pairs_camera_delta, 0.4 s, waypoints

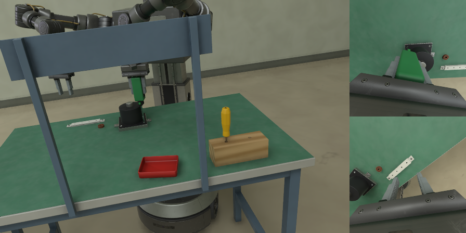R -511 -114 1380, 10 91 41, -94 -4 33, 48. L -157 -112 1284, 11 91 40, -99 5 15, 42. Base. Camera 575, -10 -91 -41

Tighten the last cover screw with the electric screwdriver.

R: position x=+0 y=+1 z=+0 rotation rx=-0.4 ry=+0.1 rz=-0.4 | L: position x=+1 y=+5 z=+2 rotation rx=+0.3 ry=+1.6 rz=+0.9 grip=-12 | base forward=+1 left=+0 turn_left=-0.1
